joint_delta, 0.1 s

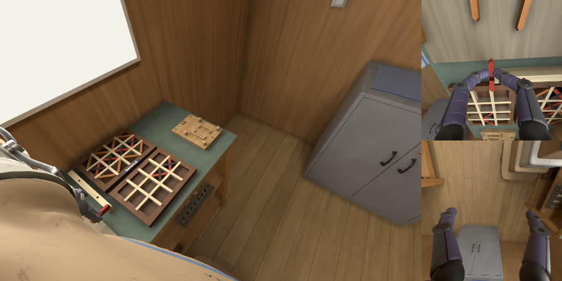R joints -15 133 18 136 -56 26 67, 263 -374 343, 0 0 -100, 0 100 0, 126, tips 0 -74 146, 0 74 147. L joints 1 100 -83 124 -4 -22 -3, 72 477 70, 8 -4 -100, 10 99 -4, 3, tips 0 9 145, 0 -10 146. Torso joints 625. Base. Head 31 49. Camera 80 42 692, 56 34 -75, 52 -85 0

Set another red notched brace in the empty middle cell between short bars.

R501500500500500500500500 L536480576490386514467497t500472482i500540470 B500500500
